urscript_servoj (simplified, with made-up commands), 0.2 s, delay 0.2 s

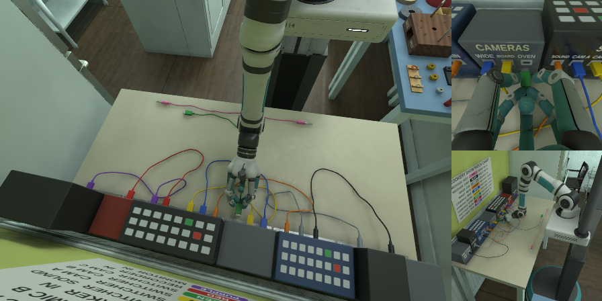R joints 17 63 114 -19 -52 145, 641 -112 63, 82 1 -58, -46 -60 -66, 21, tips 0 -28 146, 27 -9 147, 4 6 145, 12 -17 93, -9 -3 144. Torso joints 856. Base. Camera 762 -85 735, -39 -15 -91, -21 97 -7
servoj([0.2994, 1.0956, 1.9953, -0.3240, -0.9114, 2.5302])
rq_move(221)
set_thumb([0.000, -0.028, 0.146])
set_index([0.027, -0.009, 0.147])
set_middle([0.004, 0.006, 0.145])
set_ring([0.012, -0.017, 0.093])
set_little([-0.009, -0.003, 0.144])
set_torso([0.856])
set_base([0.000, 0.000, 0.0000])

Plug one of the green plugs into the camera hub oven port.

servoj([0.2862, 1.0893, 1.9848, -0.2998, -0.8771, 2.5403])
rq_move(223)
set_thumb([0.000, -0.028, 0.147])
set_index([0.027, -0.009, 0.146])
set_middle([-0.005, -0.001, 0.138])
set_little([0.001, 0.002, 0.138])
set_base([0.000, 0.000, 0.0001])
